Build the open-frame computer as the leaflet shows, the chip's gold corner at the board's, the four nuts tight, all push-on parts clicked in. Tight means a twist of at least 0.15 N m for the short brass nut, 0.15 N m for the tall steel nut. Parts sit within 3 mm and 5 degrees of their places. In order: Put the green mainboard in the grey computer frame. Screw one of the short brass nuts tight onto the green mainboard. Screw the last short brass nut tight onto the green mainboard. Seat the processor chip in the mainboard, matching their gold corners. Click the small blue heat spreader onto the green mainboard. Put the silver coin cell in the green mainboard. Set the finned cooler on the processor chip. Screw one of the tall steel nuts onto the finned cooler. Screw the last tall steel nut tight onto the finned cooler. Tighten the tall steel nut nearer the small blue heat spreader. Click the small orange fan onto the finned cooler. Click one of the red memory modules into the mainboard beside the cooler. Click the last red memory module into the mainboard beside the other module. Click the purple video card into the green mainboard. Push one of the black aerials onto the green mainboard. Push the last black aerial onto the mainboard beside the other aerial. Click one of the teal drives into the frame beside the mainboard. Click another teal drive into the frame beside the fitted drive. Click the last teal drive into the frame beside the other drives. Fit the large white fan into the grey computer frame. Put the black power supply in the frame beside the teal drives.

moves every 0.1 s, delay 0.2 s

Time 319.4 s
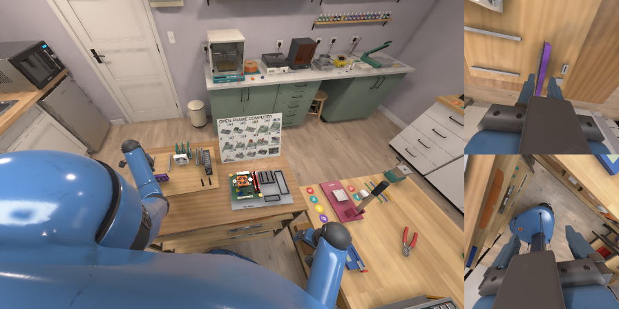C552 R579691273500600500582500442094e545654204 L385695364500600500518500402029e429645298 E520552

L500518499
L500519499
L500517500
L500512500
L500506500
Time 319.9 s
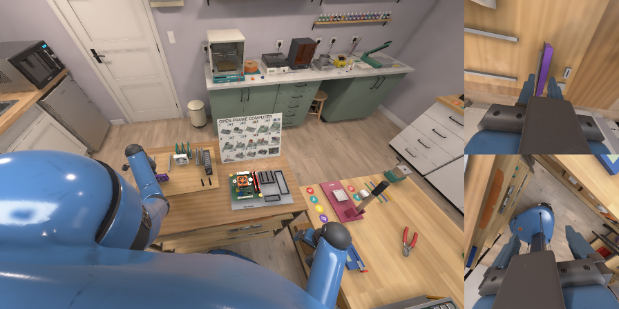C552 R580691273500600500582500442094e546654204 L385705364500600500518500402029e429645297 E520552

hold
hold
L500500500500500500471
hold
hold
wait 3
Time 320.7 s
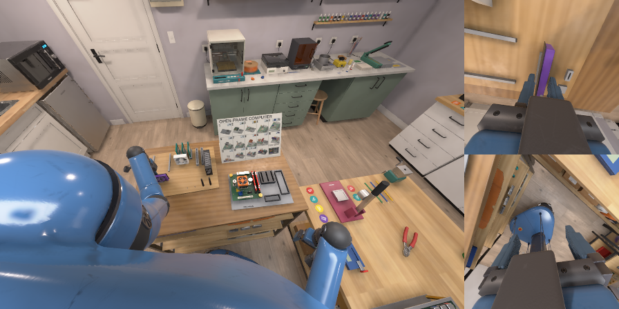C552 R580691273500600500582500442094e546654204 L385706364500600500518500402015e429645297 E520552

hold
hold
L500492500
L502485499
L511478497
L523474495
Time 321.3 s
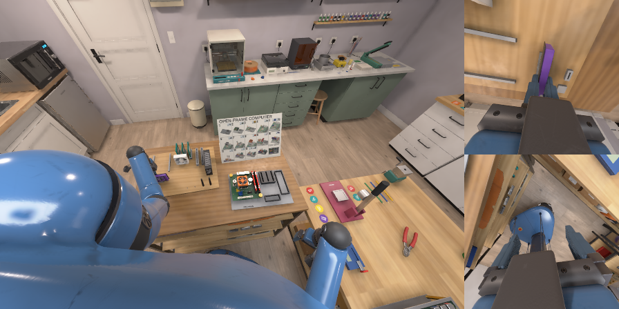C552 R580691273500600500582500442094e546654204 L385703364500600500518500402015e430645297 E520552

L536477492500501500500
L547482490
L552484489
L553484489500501500500
L552484490503501501500
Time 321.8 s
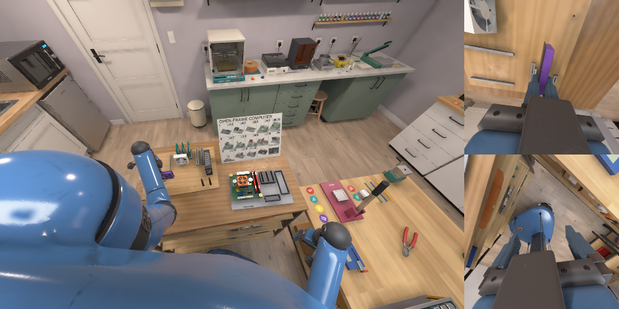C552 R579691273500600500582500442094e546654204 L406691359499600501517501401015e440651289 E520552

L551485490506501501500
L552485490506501500500
L553485490506501500500
L553488490505501499500
L554492489503501498500
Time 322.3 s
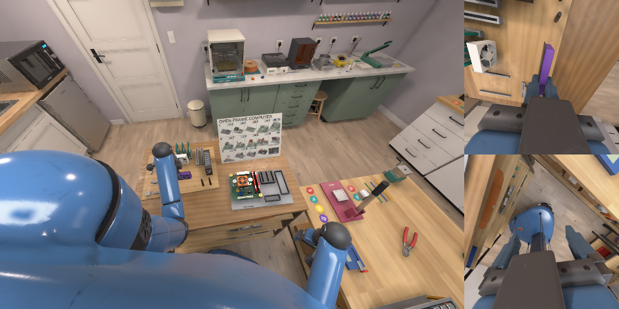C552 R580691273500600500582500442094e546654204 L432683354498600509515509402015e451655276 E520552

L555497489501501497500
L555501489
L555503489499501497500
L555503488498501497500
L555503488498501498500
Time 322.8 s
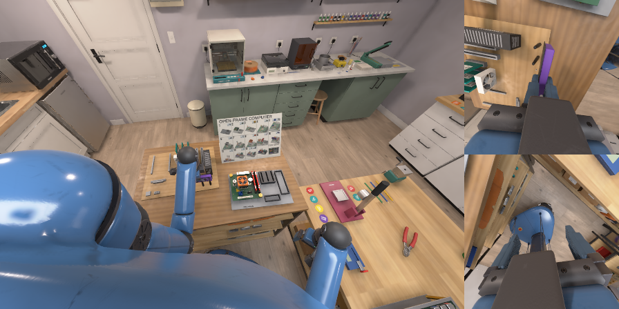C552 R580691273500600500582500442094e546654204 L465681348501599512514512402015e455656268 E520552

L555504488498501498500
L555506488498501498500
L555508488497501499500
L553512488495501500500
L552515488495501501500
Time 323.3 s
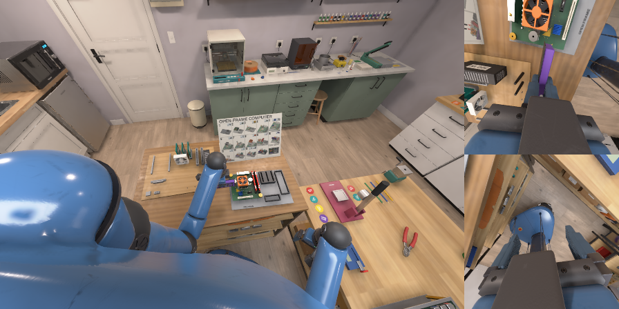C552 R580691273500600500582500442094e546654204 L492684341503600509513508401015e459656270 E520552

L548517489495500502500
L541519491496500502500
L526517494
L512513497
L504508499
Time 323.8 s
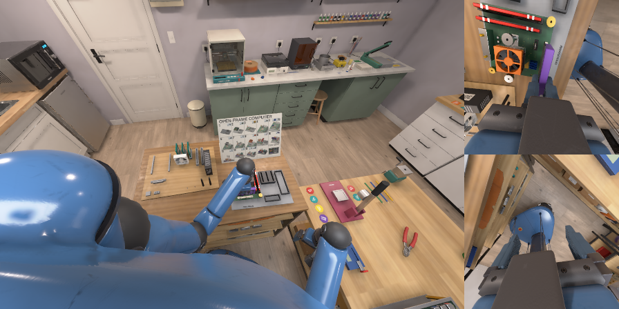C552 R579691273500600500582500442094e545654204 L517693335499600500511500401015e467654276 E520552

hold
hold
hold
L501503501
L500506501
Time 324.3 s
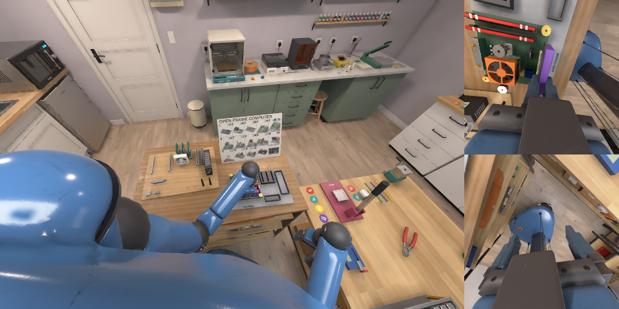C552 R580691273500600500582500442094e546654204 L519696335500600500512500401015e468654276 E520552

L500504500499500502500
L499501498499500504500
L500501498500500503500
L500503500
L500502501
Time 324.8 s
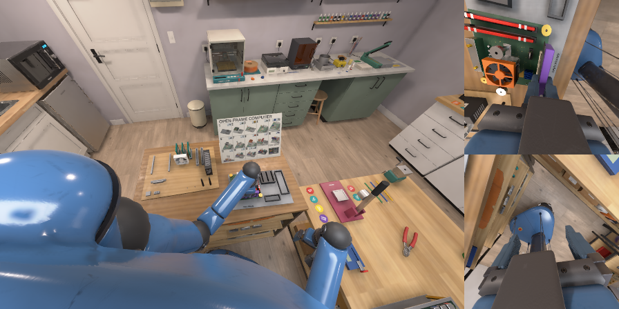C552 R580691273500600500582500442094e546654204 L519698335496600499511500401015e469654277 E520552

L500501502
L499501504
L499501504
L501501502
L503500500
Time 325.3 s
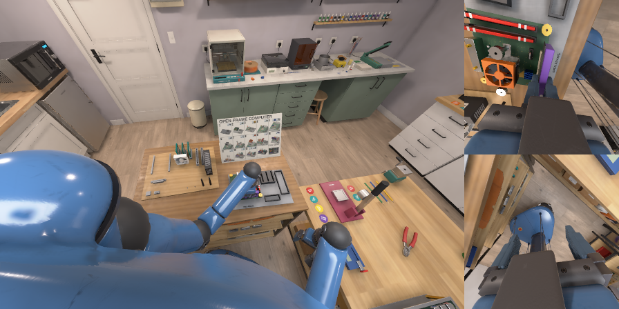C552 R580691273500600500582500442094e546654204 L519699336496600499511499401015e469653278 E520552

L503499500
L502499500501500499500
L501500500501500497500
L499501499501500496500
L499502500
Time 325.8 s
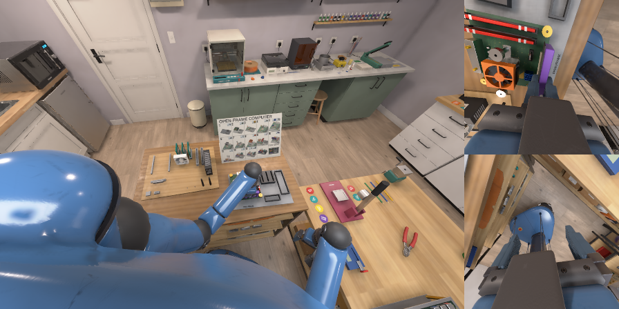C552 R580691273500600500582500442094e546654204 L520700336496600500512500401015e469654277 E520552

L499502500
hold
hold
hold
hold
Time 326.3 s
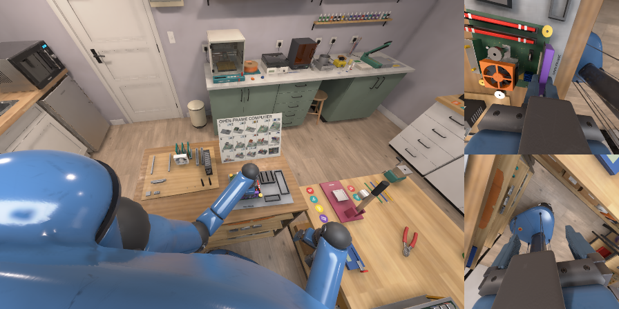C552 R579691273500600500582500442094e545654204 L519701335499600500512500401015e467654276 E520552

hold
hold
L499500500
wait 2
L499500500
L499501500
L499504500
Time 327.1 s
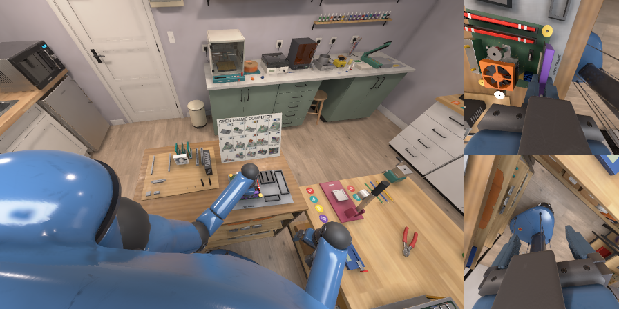C552 R579691273500600500582500442094e545654204 L519701335500600500512500401015e467654276 E520552

L499506500
L499509500
L499512500
hold
L499511500
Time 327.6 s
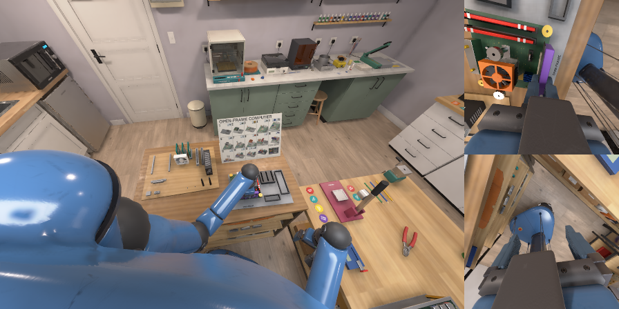C552 R580691274500600500582500442094e546654205 L519701336500600501512501401015e467654277 E520552

L499506500
L499501500
L499497500
L499495500
L499494500
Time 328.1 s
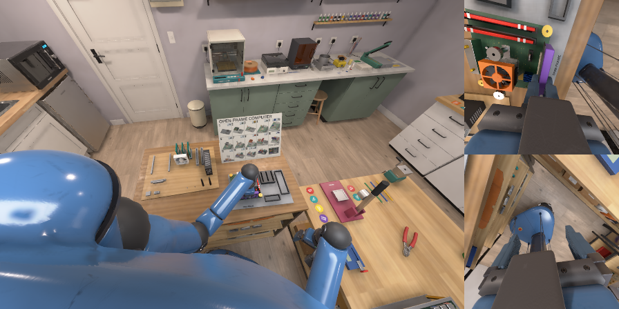C552 R579691273500600500582500442094e545654204 L519701335500600500512500401015e467654275 E520552

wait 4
L499497500
L499500500500500500510
hold
L499501500
hold
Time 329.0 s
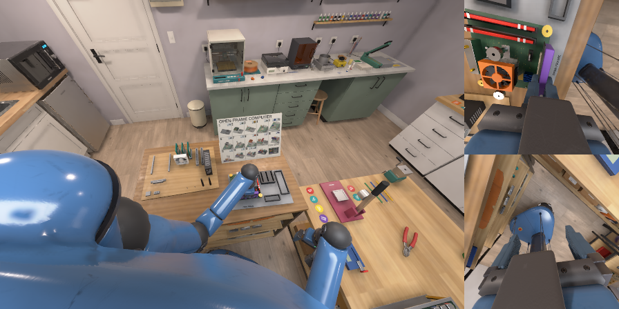C552 R579691273500600500582500442094e545654204 L519701335500600500512500401015e467654276 E520552

hold
hold
hold
hold
hold
